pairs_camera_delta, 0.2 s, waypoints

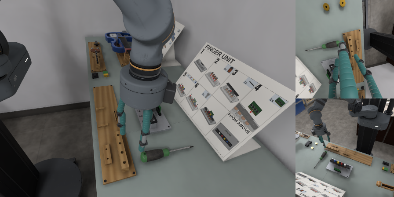R -29 101 444, -12 78 62, -66 40 -63, 70. Base. Camera 493, 8 -78 -62

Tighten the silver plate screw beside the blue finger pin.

done
